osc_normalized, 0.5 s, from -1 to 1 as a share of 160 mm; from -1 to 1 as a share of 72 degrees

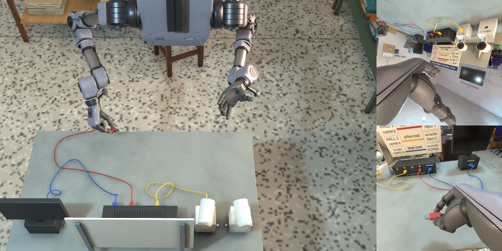R 281 -292 97, 9 61 -79, 93 -33 -15, 1, tips 14 35 124, 21 56 126, 5 45 63, -12 43 56, -28 40 51. L 336 251 335, 86 10 50, -36 82 45, 96, tips 15 12 123, 26 -105 124, 5 -106 125, -16 -106 122, -40 -102 103. Base. Camera 1348 51 1605, -59 0 -81, -1 100 1

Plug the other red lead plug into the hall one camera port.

[0.000, 0.000, 0.000, 0.000, 0.000, 0.000, 0.99, 0.000, 0.000, 0.000, 0.000, 0.000, 0.000, 0.000, 0.000, 0.000, 0.000, 0.000, 0.000, 0.000, 0.000, 0.000, 0.000, 0.000, 0.000, 0.000, 0.000, 0.000, -1.00, 0.000, 0.000, 0.000, 0.000, 0.000, 0.000, 0.000, 0.000, 0.000, 0.000, 0.000, 0.000, 0.000, 0.000, 0.000, 0.007, 0.327, 0.021]
